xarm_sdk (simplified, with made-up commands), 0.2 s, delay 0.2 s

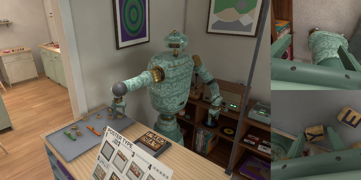R -133 -422 891, 1 0 -100, -73 -69 -1, 53. L 331 207 762, 0 0 -100, 0 -100 0, 110. Base. Camera 962 -1146 1711, -70 57 -42, 65 76 -4
right.set_servo_cartesian([-132.5, -421.8, 891.2, -179.3, -0.4, -46.5])
right.set_gripper_position(407)
left.set_servo_cartesian([331.0, 207.3, 762.3, 180.0, 0.1, 0.0])
left.set_gripper_position(850)
base.move(0.0, 0.0, 0.0)

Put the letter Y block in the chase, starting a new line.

right.set_servo_cartesian([-132.5, -421.6, 897.6, -179.3, -0.4, -46.1])
right.set_gripper_position(229)
left.set_servo_cartesian([331.0, 207.2, 762.3, 180.0, 0.0, 0.0])
